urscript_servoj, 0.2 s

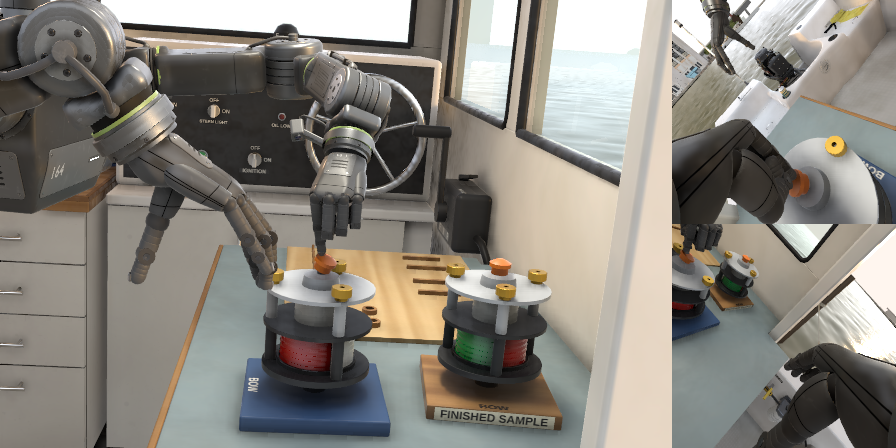R joints 138 100 -118 111 94 -74 -7, 423 -440 269, 0 1 -100, 94 34 0, 81, tips 13 -10 103, 18 89 104, 3 90 105, -11 90 102, -24 88 86. L joints 97 15 -97 86 116 -52 -32, 483 -96 208, 0 0 -100, 8 100 0, 0, tips 18 -38 68, 14 -41 105, 5 -37 63, -8 -33 56, -19 -33 51. Torso joints 774. Base. Camera 596 -1068 467, -10 97 -23, 99 12 7
servoj([2.4100, 1.7449, -2.0644, 1.9379, 1.6458, -1.2886, -0.1143]) # right
rq_move(0) # right
set_thumb([0.013, -0.010, 0.103]) # right
set_index([0.018, 0.089, 0.104]) # right
set_middle([0.003, 0.090, 0.105]) # right
set_ring([-0.011, 0.090, 0.102]) # right
set_little([-0.024, 0.088, 0.086]) # right
servoj([1.6900, 0.2682, -1.6940, 1.4936, 2.0202, -0.9153, -0.5655]) # left
rq_move(255) # left
set_thumb([0.018, -0.038, 0.068]) # left
set_index([0.014, -0.041, 0.105]) # left
set_middle([0.005, -0.037, 0.063]) # left
set_ring([-0.008, -0.033, 0.056]) # left
set_little([-0.019, -0.033, 0.051]) # left
set_torso([0.774])
set_base([0.000, 0.000, 0.0000])

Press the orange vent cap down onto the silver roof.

servoj([2.4088, 1.7399, -2.0672, 1.9347, 1.6465, -1.2850, -0.1134]) # right
servoj([1.6721, 0.2675, -1.7014, 1.4907, 2.0089, -0.9045, -0.5721]) # left
set_thumb([0.018, -0.037, 0.068]) # left
set_index([0.014, -0.040, 0.105]) # left
set_middle([0.005, -0.036, 0.063]) # left
set_little([-0.019, -0.032, 0.050]) # left
set_base([0.000, 0.000, 0.0002])
